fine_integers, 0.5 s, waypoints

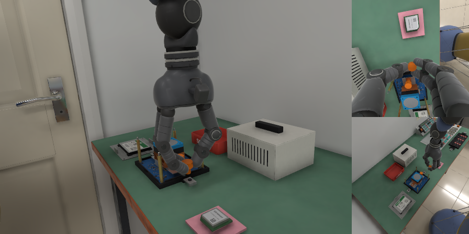R 541 -45 73, 0 1 -100, -99 11 0, 8, tips 0 -16 176, 15 16 178, -15 12 177. Camera 363 -451 277, 35 90 -25, 92 -38 -8
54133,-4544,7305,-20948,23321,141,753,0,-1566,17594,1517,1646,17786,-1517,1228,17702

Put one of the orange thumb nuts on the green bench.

54067,-5081,2748,-20977,23378,18,0,0,206,16802,1517,-54,17086,-1517,228,17302
